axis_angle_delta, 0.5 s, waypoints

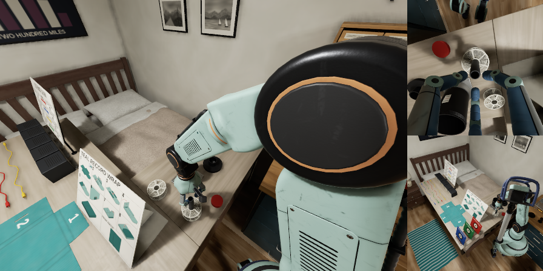R 331 135 153, -1 -1 -100, 22 98 -1, 33, tips 0 -25 146, 21 12 147, -21 13 146. Base. Camera 51 180 719, 70 -26 -66, -35 -94 0

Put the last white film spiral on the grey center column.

position: 1.1 1.0 0.4; rotation: 0.29 -0.78 0.56 5.4; gripper: 7.0; thumb: 0.0 -2.3 0.0; index: 2.0 1.2 0.0; middle: -2.0 1.1 0.0
base: 0.0 0.0 0.0
